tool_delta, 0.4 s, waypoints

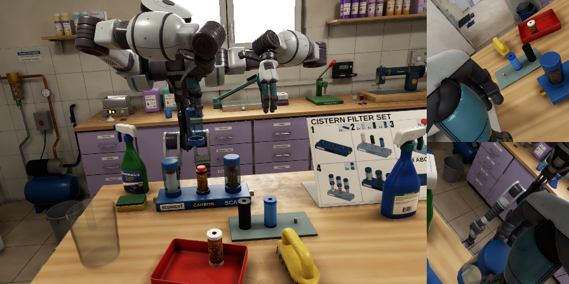R -79 204 1007, 0 100 -1, -42 1 91, 49, tips 21 24 153, 30 94 155, 5 92 154. L 184 228 1110, -1 100 0, -3 0 100, 46, tips 21 -25 153, 30 -91 155, 6 -91 154. Base. Camera 522, -2 31 95, 100 7 0

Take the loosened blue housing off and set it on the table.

R491549590498499502486t501521496i499488498m501493498 L501500500500499500501t500501500i500500500m499500500 B500500500
